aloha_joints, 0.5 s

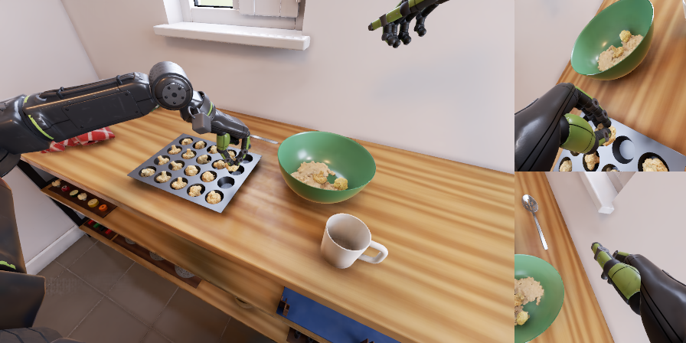R joints 121 17 -88 40 103 -83 -3, 622 -136 334, 0 -1 -100, 87 49 -1, 0, tips 64 96 80, 23 81 105, 5 84 111, -13 78 105, -32 69 91. L joints 105 57 -94 108 97 -60 5, 485 183 105, 0 3 -100, -69 73 2, 1, tips 16 -37 124, 23 -49 123, 6 -58 126, -10 -43 56, -22 -42 51. Torso joints 282. Base. Head 15 42. Camera 104 23 437, 72 19 -67, 26 -97 0
[1.840, 1.001, -1.638, 1.882, 1.685, -1.054, 0.081, 0.02, 0.016, -0.037, 0.124, 0.023, -0.049, 0.123, 0.006, -0.058, 0.126, -0.010, -0.043, 0.056, -0.022, -0.042, 0.051, 2.119, 0.305, -1.532, 0.702, 1.805, -1.456, -0.048, 0.00, 0.064, 0.096, 0.080, 0.023, 0.081, 0.105, 0.005, 0.084, 0.111, -0.013, 0.078, 0.105, -0.032, 0.069, 0.091, 0.282, 0.000, 0.000, 0.000, 0.261, 0.734]

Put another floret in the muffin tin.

[1.773, 1.111, -1.669, 1.924, 1.683, -0.978, 0.002, 0.00, 0.014, -0.045, 0.122, 0.023, -0.048, 0.123, 0.005, -0.050, 0.122, -0.010, -0.043, 0.055, -0.022, -0.042, 0.051, 2.118, 0.305, -1.532, 0.702, 1.804, -1.456, -0.048, 0.00, 0.064, 0.095, 0.079, 0.023, 0.081, 0.105, 0.005, 0.084, 0.111, -0.013, 0.079, 0.105, -0.032, 0.069, 0.091, 0.282, 0.000, 0.000, 0.000, 0.259, 0.734]
